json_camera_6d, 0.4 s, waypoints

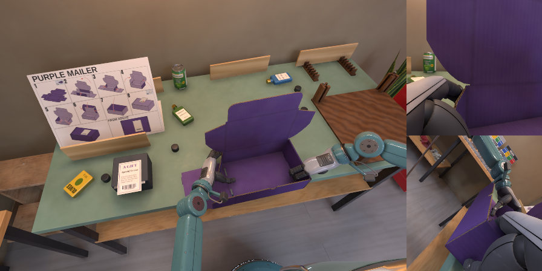R 343 140 744, -14 48 87, -97 9 -20, 9, tips 15 45 121, 21 68 125, 5 69 124. L 88 113 768, 72 5 70, 26 90 -34, 91, tips 18 3 124, 21 -100 125, 4 -105 125. Base. Camera 1517, -4 -59 -81
{"right": {"position": [0.343, 0.140, 0.744], "rotation": [0.177, 0.874, -0.452, -0.975, 0.093, -0.203], "gripper": 0.009, "thumb": [0.015, 0.045, 0.121], "index": [0.021, 0.068, 0.125], "middle": [0.005, 0.069, 0.124]}, "left": {"position": [0.088, 0.113, 0.768], "rotation": [0.648, -0.425, -0.632, 0.262, 0.904, -0.339], "gripper": 0.091, "thumb": [0.018, 0.003, 0.124], "index": [0.021, -0.100, 0.125], "middle": [0.004, -0.105, 0.125]}, "base": [0.000, 0.000, 0.000]}

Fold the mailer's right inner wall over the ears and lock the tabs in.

{"right": {"position": [0.339, 0.139, 0.743], "rotation": [0.189, 0.875, -0.445, -0.980, 0.138, -0.145], "gripper": 0.000, "thumb": [0.019, 0.067, 0.109], "index": [0.021, 0.055, 0.121], "middle": [0.005, 0.063, 0.122]}, "left": {"position": [0.091, 0.118, 0.773], "rotation": [0.655, -0.417, -0.631, 0.260, 0.908, -0.330], "gripper": 0.094, "thumb": [0.009, 0.005, 0.123], "index": [0.022, -0.102, 0.125], "middle": [0.005, -0.106, 0.126]}, "base": [0.000, 0.000, 0.000]}
